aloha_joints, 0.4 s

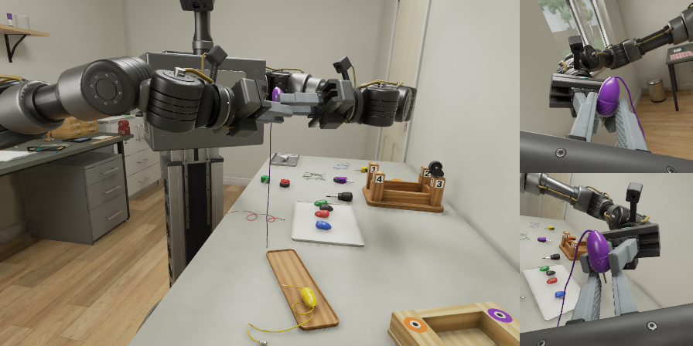R joints 80 33 -70 93 -31 39 42, 541 3 351, -20 97 -12, 82 23 52, 15. L joints 84 38 -84 98 -5 40 -127, 529 11 368, -18 -98 1, -83 15 -53, 23. Torso joints 684. Base. Camera 1057 -294 406, -86 43 -28, 44 90 3
[1.471, 0.661, -1.473, 1.716, -0.093, 0.703, -2.220, 0.21, 1.393, 0.570, -1.215, 1.625, -0.542, 0.688, 0.734, 0.14, 0.684, 0.000, 0.000, 0.000]

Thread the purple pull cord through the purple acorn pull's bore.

[1.471, 0.661, -1.473, 1.716, -0.093, 0.702, -2.220, 0.00, 1.392, 0.572, -1.215, 1.627, -0.542, 0.689, 0.734, 0.00, 0.684, 0.000, 0.000, 0.000]
